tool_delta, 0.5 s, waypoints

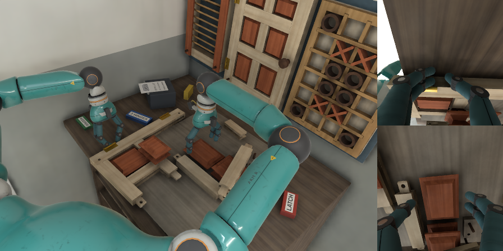R 86 677 709, 1 100 -1, 76 0 65, 97, tips 0 -57 146, 12 56 147, -12 56 146. L -226 710 735, 24 94 -24, 70 0 71, 18, tips 0 18 146, 12 -17 147, -12 -17 147. Base. Camera 742, 4 65 76, 100 -6 0

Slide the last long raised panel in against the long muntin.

R498504523500500495501t500499500i500500500m500500500 L500500500500500500499t500500500i500500500m500500500 B500500500
